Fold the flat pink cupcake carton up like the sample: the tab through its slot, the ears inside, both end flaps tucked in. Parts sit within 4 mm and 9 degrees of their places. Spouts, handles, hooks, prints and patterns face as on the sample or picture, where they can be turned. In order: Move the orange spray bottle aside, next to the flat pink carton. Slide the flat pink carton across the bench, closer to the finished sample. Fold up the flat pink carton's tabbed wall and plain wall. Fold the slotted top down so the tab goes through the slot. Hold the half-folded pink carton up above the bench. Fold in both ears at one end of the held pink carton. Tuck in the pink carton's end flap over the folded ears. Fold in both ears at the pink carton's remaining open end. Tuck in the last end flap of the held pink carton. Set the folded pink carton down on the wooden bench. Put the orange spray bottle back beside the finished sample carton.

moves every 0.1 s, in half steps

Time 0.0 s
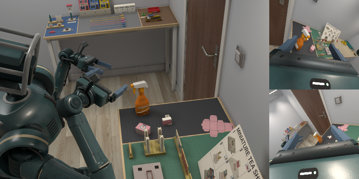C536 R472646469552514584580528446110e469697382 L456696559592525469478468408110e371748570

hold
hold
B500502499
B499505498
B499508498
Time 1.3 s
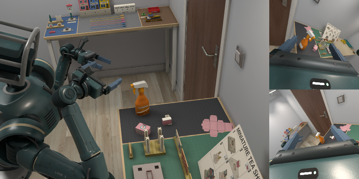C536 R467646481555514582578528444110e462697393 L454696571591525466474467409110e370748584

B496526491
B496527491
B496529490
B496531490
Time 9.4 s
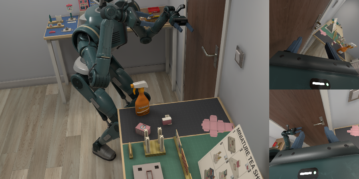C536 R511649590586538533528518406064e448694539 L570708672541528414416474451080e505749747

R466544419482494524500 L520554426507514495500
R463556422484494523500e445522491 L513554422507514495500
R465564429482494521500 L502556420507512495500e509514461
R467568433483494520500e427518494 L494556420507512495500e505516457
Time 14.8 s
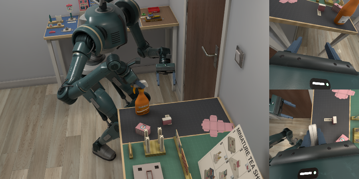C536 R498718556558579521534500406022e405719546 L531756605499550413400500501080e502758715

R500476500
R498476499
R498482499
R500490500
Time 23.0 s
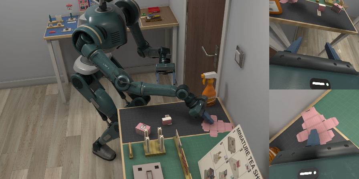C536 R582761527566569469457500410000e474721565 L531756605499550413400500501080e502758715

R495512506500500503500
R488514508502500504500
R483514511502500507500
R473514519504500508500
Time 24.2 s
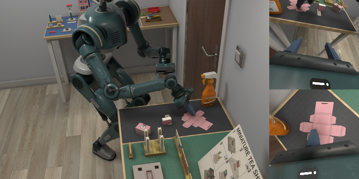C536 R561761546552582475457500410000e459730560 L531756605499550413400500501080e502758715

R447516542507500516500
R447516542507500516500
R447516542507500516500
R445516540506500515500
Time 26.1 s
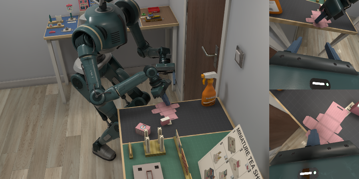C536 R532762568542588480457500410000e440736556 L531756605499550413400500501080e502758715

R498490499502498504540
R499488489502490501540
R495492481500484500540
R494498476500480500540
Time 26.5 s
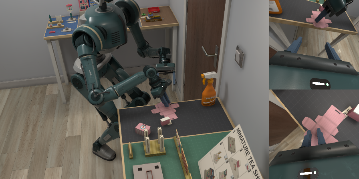C536 R531760565543589484465500406025e439734554 L531756605499550413400500501080e502758715

R492498475500480500534
R492498475500480500500
R492500475500480500500
R492500475500480500500e478492489
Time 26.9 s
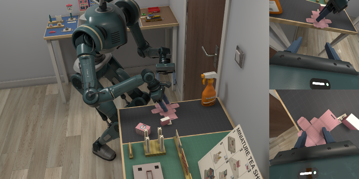C536 R529760559544589490480500402054e433730551 L531756605499550413400500501080e502758715

R492500478501482498500
R495508488502488501500
R498514496
R500516500500500500500
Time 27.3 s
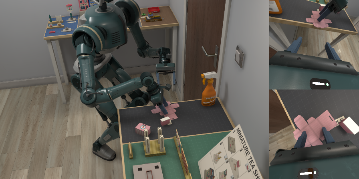C536 R528762557545589494487500401054e431729550 L531756605499550413400500501080e502758715

R500512500
R500510500
hold
hold
R503512503500494503500
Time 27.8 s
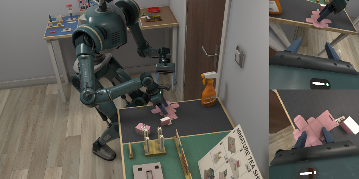C536 R528762557545589494487500401054e430730550 L531756605499550413400500501080e502758715

R506512508500484506500
R511512512502474507500
R513512516502468510500
R513512519499466510500
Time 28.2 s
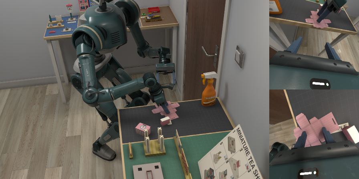C536 R530762559540591502507500400054e434728549 L530756605499550413400500501080e502758715

R514512517501466508500
R513512519499464510500
R513512519498464509500
R514512517499466510500
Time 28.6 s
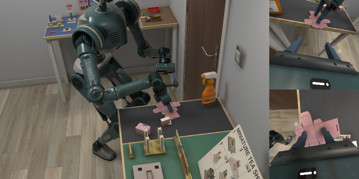C536 R532762562532594511532499405054e440726549 L530756605499550413400500501080e502758715

R513512519498466509500
R511512517498464506500
R510512516499464504500
R510512516500466503500
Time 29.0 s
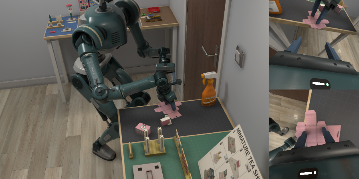C536 R534762564525596516556499417054e447724550 L530756605499550413400500501080e502758715

R508512515502466501500
R508512515502464501500
R508512515502464501500
R508512515503466500500
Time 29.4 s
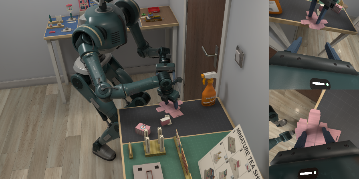C536 R536762566520596521575499434054e451723550 L530756605499550413400500501080e502758715

R506512515503466500500
R506512515502464501500
R505512512502464501500
R502512510502470501500
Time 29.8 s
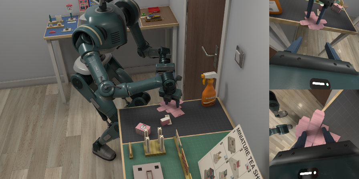C536 R537762567514596525589499454054e455721551 L530756605499550413400500501080e502758715

R501512508502476501500
R499512507502486501500
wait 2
R499512504502498501500
hold
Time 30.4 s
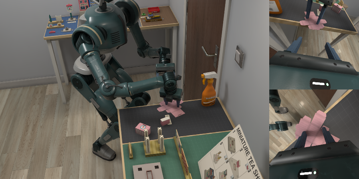C536 R537762568512596526592499461054e456720551 L531756605499550413400500501080e502758715

hold
R500504503 L512506502500500516460
R499496502 L522510502499498533460
R499484502 L530512502497496550460
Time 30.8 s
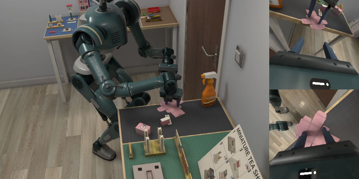C536 R537762568511596527592500462054e456720551 L534758605491549413401483500062e504758714

R500472500500500500460 L531512497497498563460
R500478500500504500460 L528514492497498566468
R497492503502508501460 L522514490497496566500e507494464
R495496503502514501460 L516512484496496564500e502496460
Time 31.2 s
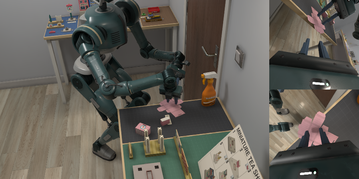C536 R537758569512596527591500458030e456719550 L539761603471537412422437499027e507756708

R493496505500518500466 L511510481497496563500e505494460
R495496506500520500500 L509508476498496561500e505492460
R495494506500520500500 L506508474497498560500e503492459
R495494503500520500500 L503508471497498560500e502490457
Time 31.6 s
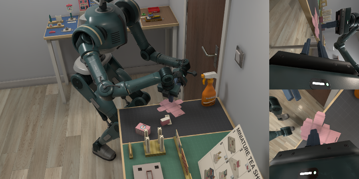C536 R535757570516596525583500445000e453720550 L541763598459519411460409499026e508755699

R495494503500518500500e490510502 L498508465498496561500
R495494506500518500500 L485508453498496558500
R495494506500518500500 L474506444497496550500
R495496503499516502500 L471504442498498527500
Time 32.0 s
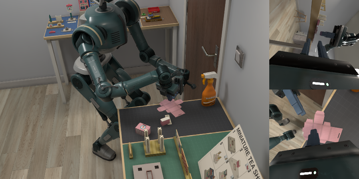C536 R534755571519596522575500433000e451721550 L536764587458500409499400500026e506752688

R497496503500512500500 L474502444
L482500456500500500500
R500500500 L487500468
L493502484
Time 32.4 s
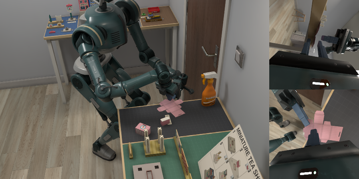C536 R534755571520596521572500431000e450722550 L532764578457499410500400500026e506750682

hold
L500500500
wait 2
L500500500500500500497
L500500500500500500496
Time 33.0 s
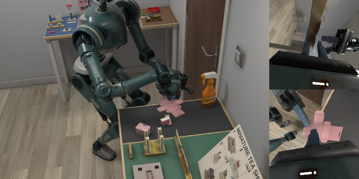C536 R534755571520596521572500431000e450722550 L532764578458500409500400500023e506750681

L500500500500500500497
hold
L500500500500500500497
hold
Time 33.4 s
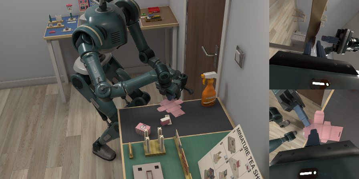C536 R534755571520596521572500431000e450722550 L532764578458500409500400500017e506750681

L500500500500500500497
hold
L500500500500500500497
hold
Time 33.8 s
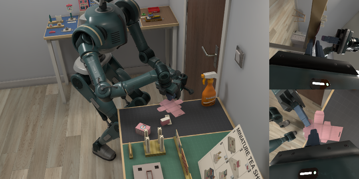C536 R534755571520596521572500431000e450722550 L532764578458500409500400500011e506750681

L500500500500500500497
hold
L500500500500500500497
hold
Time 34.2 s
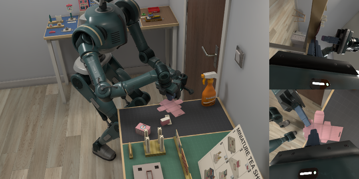C536 R534755571520596521572500431000e450722550 L532764578458500409500400500001e506750681

hold
hold
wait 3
Le516502516
L500498500e528500526
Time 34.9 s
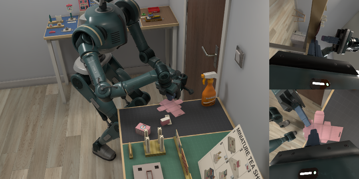C536 R534755571520596521572500431000e450722550 L532764578458500409500400500000e507750683

Le532498527
Le530496523
Le530492523
Le532490521
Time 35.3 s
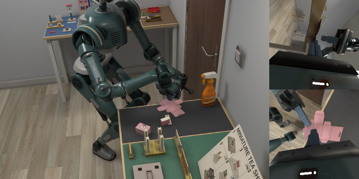C536 R534755571520596521572500431000e450722549 L532764578458500409500400500000e514749688

L500500500500498500500e523494519
L498502499500492500500
L496500499500486500500
L493502502502480501500
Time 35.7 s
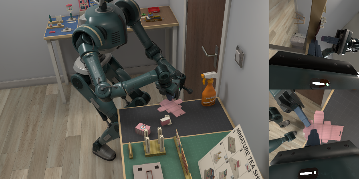C536 R534755571520596521572500431000e450722549 L532764578463500407500400500000e515750692

L493500502500476500500
L494500500500474500500
L494500500500474500500
L492502501500474500500
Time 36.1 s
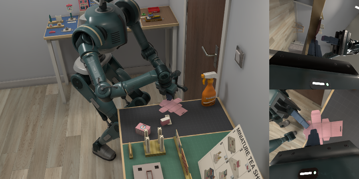C536 R534755571520596521572500431000e450722549 L531764578482500402500400500000e508755699

L492502501500474500500
L493500499500476500500
L493500499500476500500
L493500499500474500500
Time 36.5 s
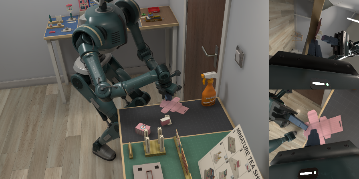C536 R534755571520596521572500431000e450722549 L529764578501500400500400500000e500758702

L492502501500474500500
L492502501500476500500
L493502499500476500500
L494500498499474502500e522496508
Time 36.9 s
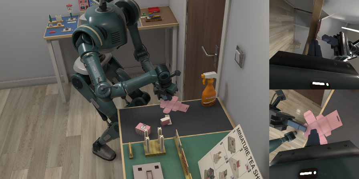C536 R534755571520596521572500431000e450722549 L527764578520500402499400500000e495759704

L493500499499474502500e533492507
L496502502500474500500
L493502499502474501500e476504488
L493502499502478501500
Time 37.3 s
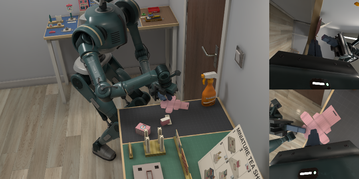C536 R534755571520596521572500431000e450722550 L526764578539500408500400500000e496759703

L496502499500488500500e491502492
Le524494499
Le546488502
Le551486501
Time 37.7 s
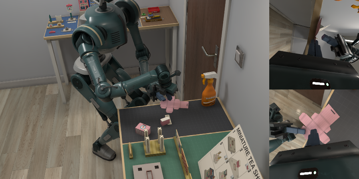C536 R534755571520596521572500431000e450722550 L525764578544499410500400501000e500758702

L500502500502498501500e544486498
L497502500502486501500e504496485
L493504499500474500500
L490504499500474500500
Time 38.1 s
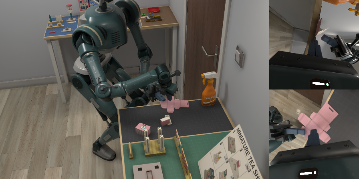C536 R534755571520596521572500431000e451722549 L524764578554499416500400501000e501757699

L493504502503482500500
L496502502503490500500
hold
hold
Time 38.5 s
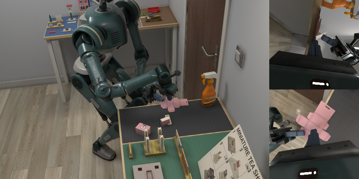C536 R534755571520596521572500431000e450722549 L523764578561499421499400500000e497758696

hold
R503512500500502500500 L500502503
R507524501 L500500506
R507528501500504500500
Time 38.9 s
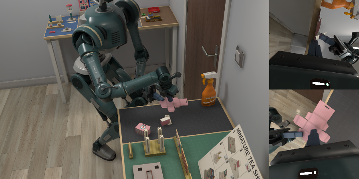C536 R535758571521596521571500430000e451722550 L523764579561500421500400500000e497758697

R507526501
R504522501500502500500
R502516501
R500512500
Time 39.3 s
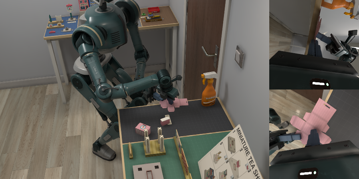C536 R536762571521596521570500429000e451724551 L523764579561500421500400500000e497758697

R501508498
L500502500
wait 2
L500502500499500502518
hold
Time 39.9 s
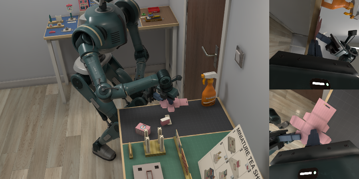C536 R536762571521596521570500429000e451724551 L523764579561499421500400501006e497758697

R501508498 L500502500502500501500
hold
hold
hold
L495500506
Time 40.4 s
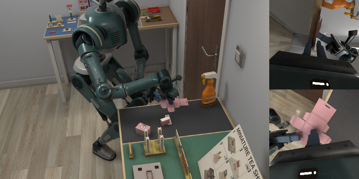C536 R536762571521596521570500429000e451724551 L523764579561500421500400500018e496758697

L484500516
L477500528
L476500538500502500500
L485500540504510495500
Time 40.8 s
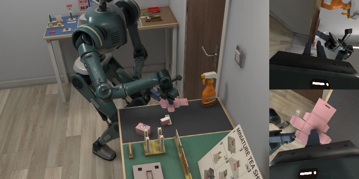C536 R536762571521596521570500429000e451724551 L519764586560500420500400499018e495759703

L498500537508522491500
L510498535513534485540e574480570
L519496534516546477540
L521496531520554473540
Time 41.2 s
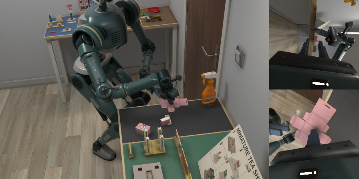C536 R536762571521596521570500429000e451724551 L521764594534503406484402491034e509755718

L522498529523558470540
L521498525524552468540
L519498518523542467533
L518500510520532464500
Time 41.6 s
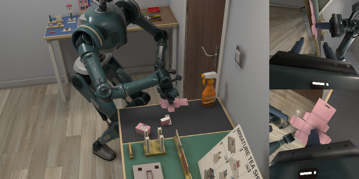C536 R536762571521596521570500429000e451724551 L525763599501516401456412485070e533739726

L515500504518524463500
L512500502517520462500
L511500499515520460500
L510500498516520459500
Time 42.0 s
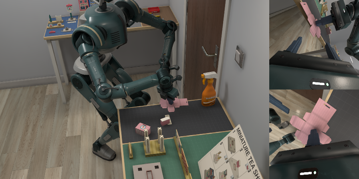C536 R536762571521596521570500429000e451724551 L528763600492529405429432485081e546722722

L511500496516518456500
L512500495514518452500
L511500491514518449500
L510500488514518449500
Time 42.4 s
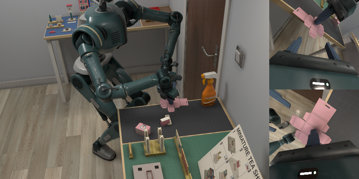C536 R536762571521596521570500429000e451724551 L530763598493542409407465491081e554702710

L510500482514518446500
L510500482511514452500
L509500484509510461500
L506500490505506475500
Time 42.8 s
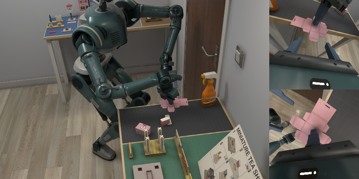C536 R536762571521596521570500429000e451724551 L533763595499549413400498500081e554685695

L502500494
L500502497501500498500
hold
L500500500
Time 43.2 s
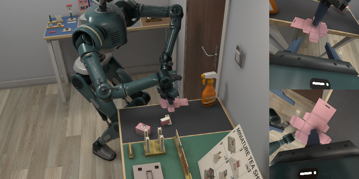C536 R536762571521596521570500429000e451724551 L533763595500550413400501500081e554683692

hold
hold
hold
R500512500 L501514483
R500516500 L503526466499502502500
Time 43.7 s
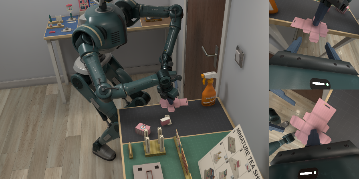C536 R536762571521596521570500429000e451724551 L533764593500550413400500500081e553684692

L502530457
L503528459
L502524457
L502518460
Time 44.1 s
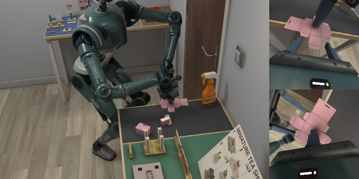C536 R536762571521596521570500429000e451724551 L533770584499549413400500501081e551692685

L501500474
L501482490500500500495
L501476498
L500476500500500500487
